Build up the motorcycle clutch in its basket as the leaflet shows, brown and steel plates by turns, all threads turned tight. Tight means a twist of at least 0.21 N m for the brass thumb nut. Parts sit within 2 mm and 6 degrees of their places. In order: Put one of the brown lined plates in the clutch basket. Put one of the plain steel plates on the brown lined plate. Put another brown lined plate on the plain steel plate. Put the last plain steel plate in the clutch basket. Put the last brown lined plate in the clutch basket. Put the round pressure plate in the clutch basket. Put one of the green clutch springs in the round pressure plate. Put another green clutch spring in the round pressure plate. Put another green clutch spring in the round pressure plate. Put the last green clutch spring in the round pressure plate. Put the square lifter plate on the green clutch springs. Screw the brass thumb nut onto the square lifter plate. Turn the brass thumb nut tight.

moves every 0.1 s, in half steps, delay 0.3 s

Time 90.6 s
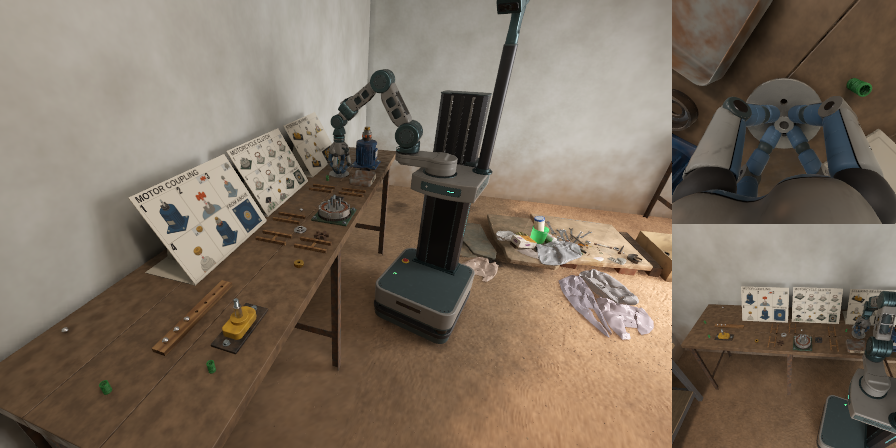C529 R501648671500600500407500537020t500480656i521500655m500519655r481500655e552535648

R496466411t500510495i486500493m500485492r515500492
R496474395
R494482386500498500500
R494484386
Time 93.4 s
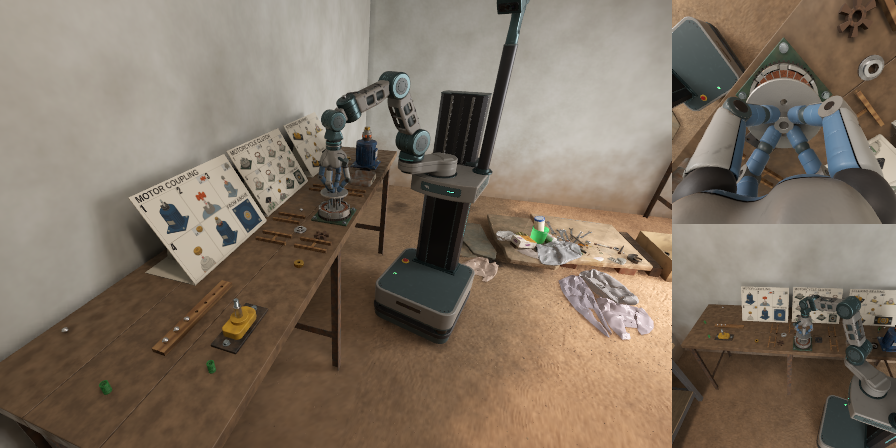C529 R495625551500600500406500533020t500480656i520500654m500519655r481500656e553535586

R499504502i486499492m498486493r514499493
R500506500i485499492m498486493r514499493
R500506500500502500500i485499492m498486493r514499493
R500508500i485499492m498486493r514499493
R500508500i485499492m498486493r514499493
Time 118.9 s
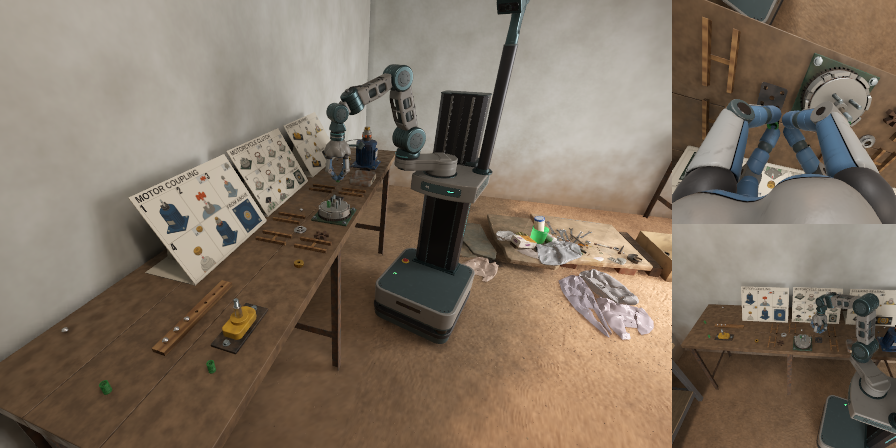C529 R499623572500600500434500425011t500482657i510500653m500512653r479500658e558530603

R502496411499466502500r515502493
R501498424497472501500r515502493
R502502440498476499500r515502493
R500514465500486500500r516502493
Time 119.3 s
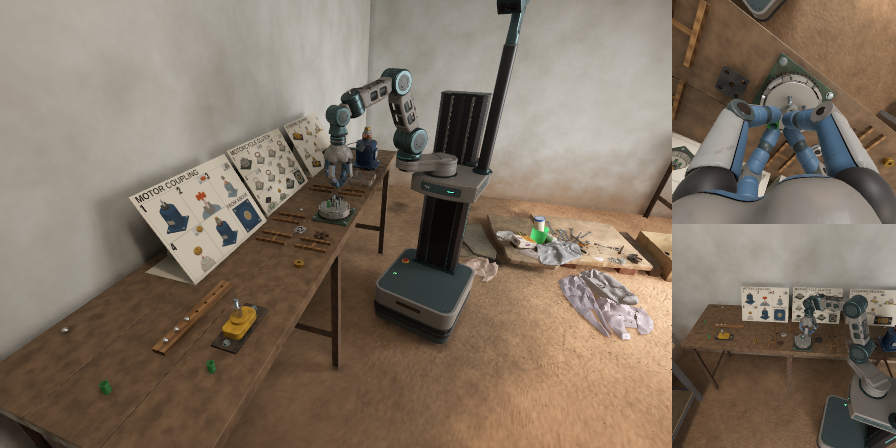C529 R499622552500600500456500410011t500482657i510500653m500512653r479500658e555533591

R500526480499492502500r516502493
R501526494r516502493
R500520500r516502493
R499510502r516502493
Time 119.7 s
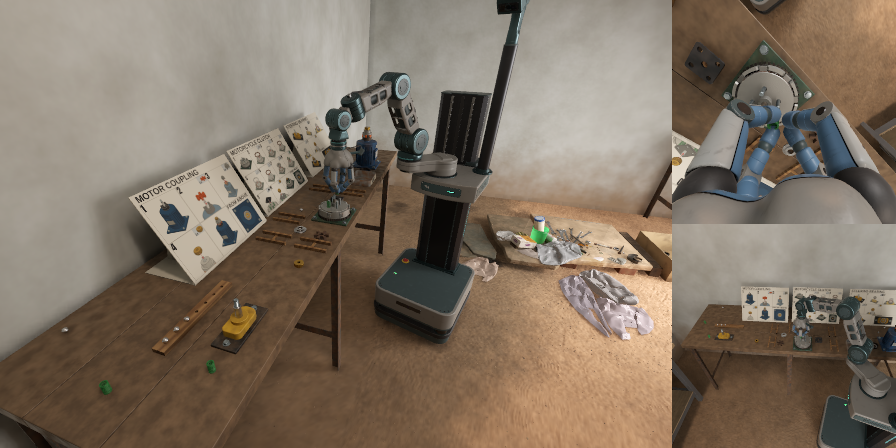C529 R499625542500600500468500405012t500482657i510500653m500512653r479500658e552536585

Rr516502493
Rr516502492
Rr516502492
Rr516502492
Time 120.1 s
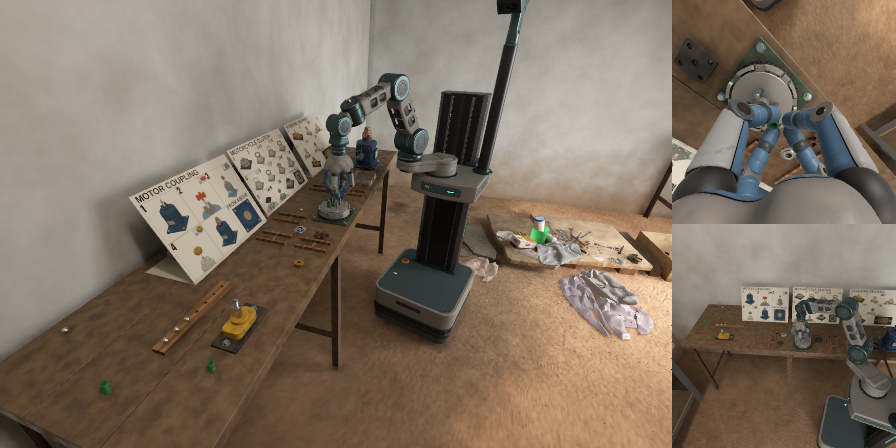C529 R499627542500600500468500405012t500482657i510500653m500512653r479500658e552536585

R500504500r515502492
R499506502r515502492
R501508503r515502493
R501506503r515502493
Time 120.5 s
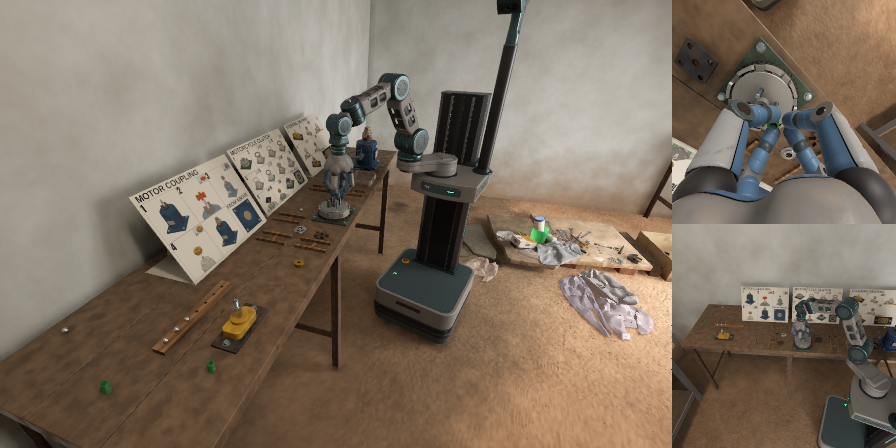C529 R499628542500600500468500405012t500481657i510500653m500512653r479500658e552536585

R500508500r515503493
R500510500r516503493
R500510500r516503493
R500510500r516503493
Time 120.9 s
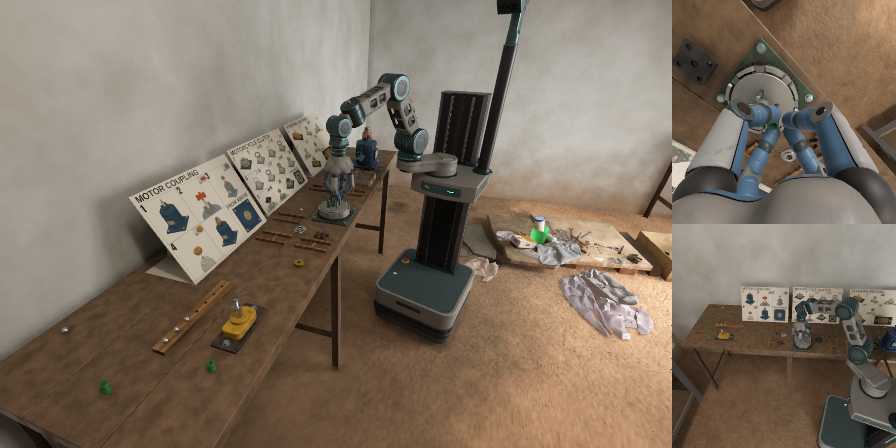C529 R499629543500600500468500405012t500482657i510500653m500512653r479500658e552536585

R500510500r516503493
R500512500r516503492
R500512500r516503492
R500510500r516503492
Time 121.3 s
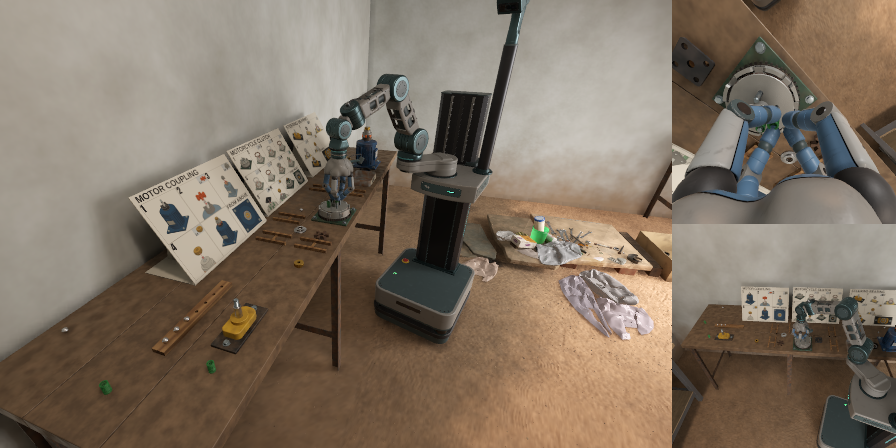C529 R499632543500600500468500405012t500482657i510500653m500512653r479500658e551537584

R500510500r516503492
R502510501r516503492
R500510500r516503492
R500510500r516503492
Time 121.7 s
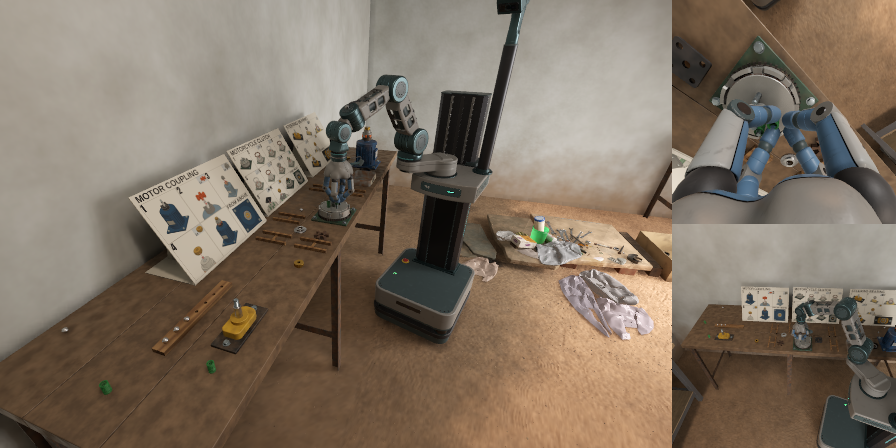C529 R499634543500600500468500405012t500481657i510500653m500512653r479500658e550538584

R499512502r516503492
R500512500r516503492
R500510500r516503492
R500510500r516503492
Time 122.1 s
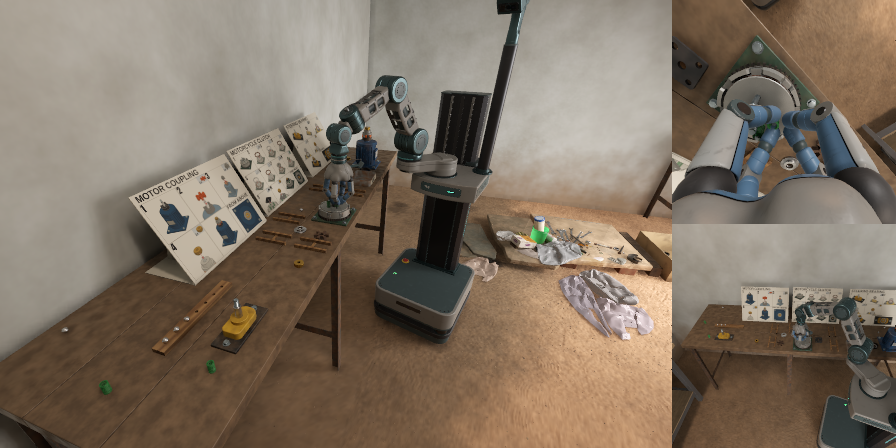C529 R499636543500600500468500405012t500481657i510500653m500512653r479500658e550538583

Rr516503492
Rr516503492
Rr515503493
Rr515503493
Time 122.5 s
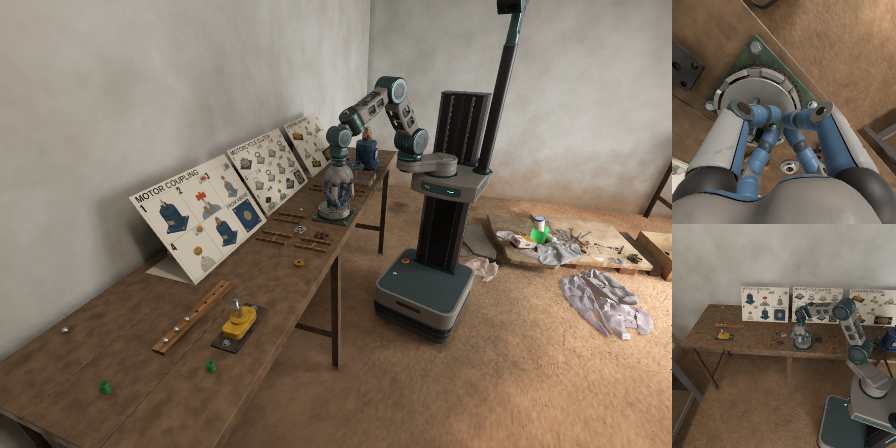C529 R499638543500600500468500405012t500481657i510500653m500512653r480500658e549539583

Rt500506498m500498499r512502495
R499502502501500498500t500502500i499500500m500499500r504501499
Rt500499500i501500500m500501500r499500500
Rt500497499i503500500m500503500r497500499
Rt500495499i505500500m500505500r495500499
Rm500503500
R500500500
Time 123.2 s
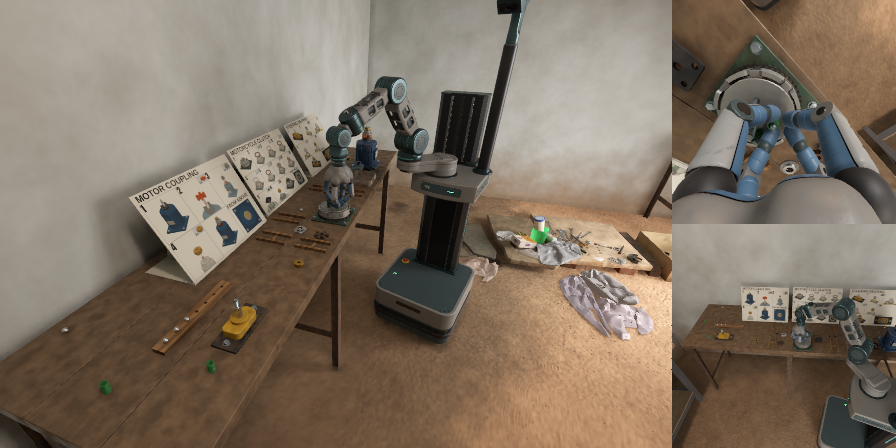C529 R500638543500600500468500405015t500480658i512500653m500514654r477500658e549539583

Ri503500501m500501501r499500500
R501498498t500494500i510500502m500509502r495500500
R500490500i512500503m500511503
R500478500i511500502m500511502
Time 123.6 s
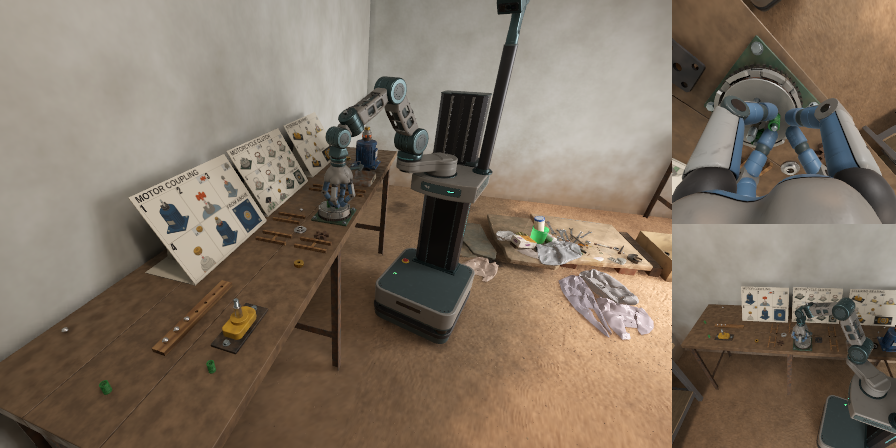C529 R499638543500600500468500405022t500476657i516500654m500517654r474500657e549539583

R500464500i507500502m500507502
R501456498t500501500i503500501m500502501r501500500
R505460493t500503499i496500499m500496499r506500498
R513474486t500503500i498500500m500498500r504500500
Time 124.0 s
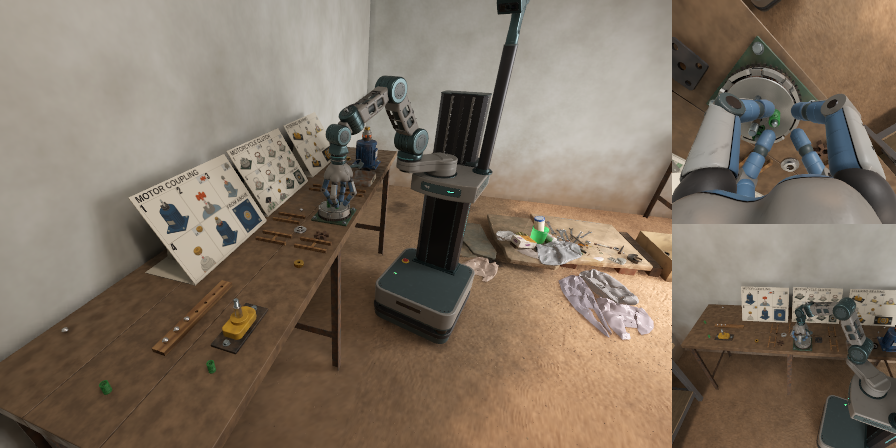C529 R499634543500600500468500405039t500470657i528500656m500528657r469500657e550538584

R524490469t500502499i497500499m500497499r504500499e510498491
R539502452t500501501i500500501m500500501r500500501e513500481
R550510437t500501499i497500499m500497499r503500499e516502468
R559514425t500500501i501500501m500501501r500500501e522504460
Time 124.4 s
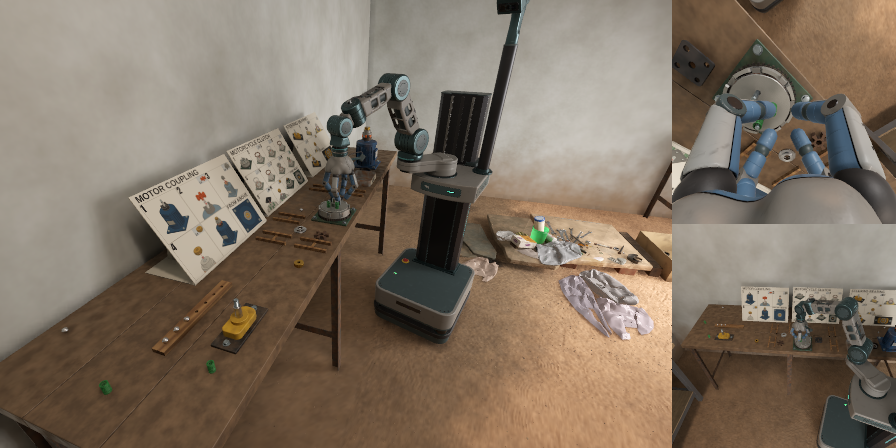C529 R502628539500600500468500405034t500473657i526500656m500526657r474500657e553536583

R563514421t500502499i497500499m500497499r504500499
R566514420t500498501i502500501m500502501r499500501
R564514419t500500501i501500501m500501501
R563514421
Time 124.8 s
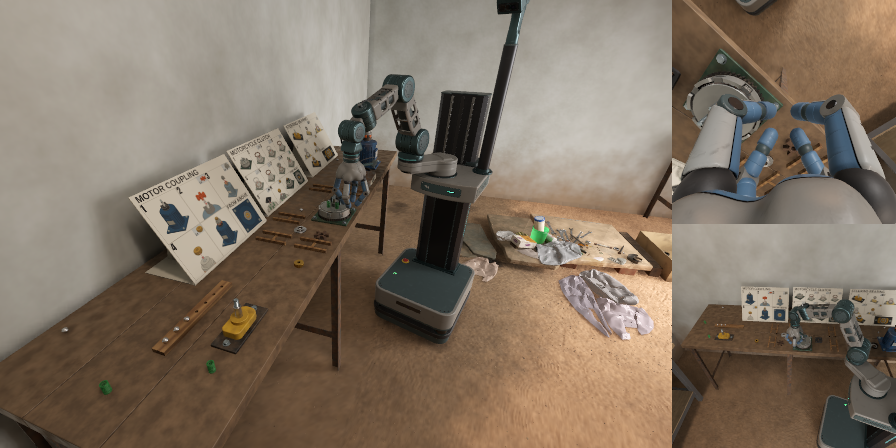C529 R514631525500600500468500405033t500474657i525500657m500525657r475500657e557537575

R556510426t500501500
R549508434r499500500
R539508445
R532506457
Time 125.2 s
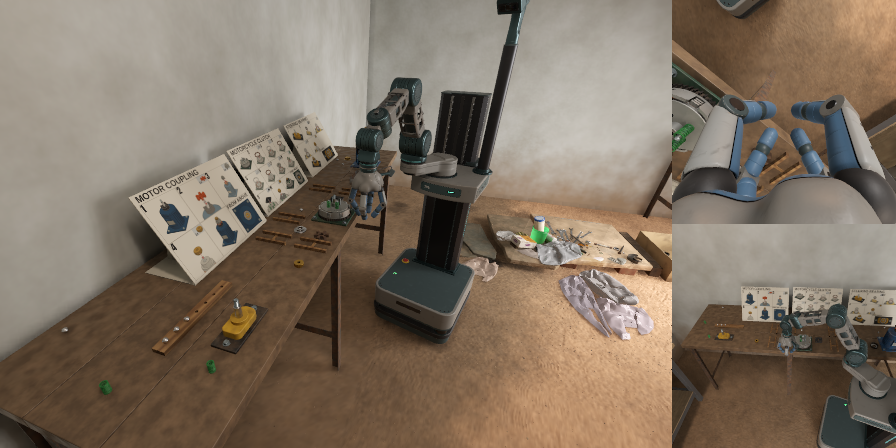C529 R526633510500600500468501405034t500473658i526500657m500526658r474500658e561539567

R521504472
R512502483
R505500493
hold
